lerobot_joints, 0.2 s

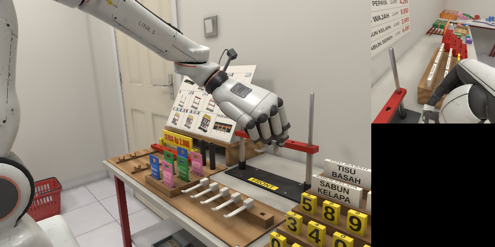R joints -3 5 114 -73 60 122, 644 -122 171, 48 -4 -87, -5 -100 3, 0, tips 22 52 176, 23 81 178, 9 64 89, -14 61 79, -31 59 72. Torso joints 382. Base. Camera 89 -515 376, 57 79 -22, 80 -60 -7
{"j1.pos": -2.9, "j2.pos": 5.2, "j3.pos": 114.3, "j4.pos": -72.7, "j5.pos": 60.4, "j6.pos": 122.4, "grip.pos": 0, "thumb_x.pos": 21.7, "thumb_y.pos": 51.7, "thumb_z.pos": 176.1, "index_x.pos": 23.3, "index_y.pos": 81.1, "index_z.pos": 177.6, "middle_x.pos": 9.4, "middle_y.pos": 64.1, "middle_z.pos": 89.3, "ring_x.pos": -14.5, "ring_y.pos": 60.8, "ring_z.pos": 79.4, "little_x.pos": -31.3, "little_y.pos": 59.2, "little_z.pos": 72.2, "t1.pos": 381.8, "forward.pos": 0.0, "left.pos": 0.0, "turn_left.pos": 0.0}

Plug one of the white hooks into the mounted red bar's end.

{"j1.pos": -3.9, "j2.pos": 11.1, "j3.pos": 104.6, "j4.pos": -71.3, "j5.pos": 64.1, "j6.pos": 118.0, "grip.pos": 0, "thumb_x.pos": 23.7, "thumb_y.pos": 67.1, "thumb_z.pos": 171.1, "index_x.pos": 25.6, "index_y.pos": 66.2, "index_z.pos": 172.2, "middle_x.pos": 9.3, "middle_y.pos": 63.7, "middle_z.pos": 89.6, "ring_x.pos": -14.8, "ring_y.pos": 61.3, "ring_z.pos": 79.0, "little_x.pos": -30.4, "little_y.pos": 58.6, "little_z.pos": 72.7, "t1.pos": 381.7, "forward.pos": 0.0, "left.pos": 0.0, "turn_left.pos": 0.0}
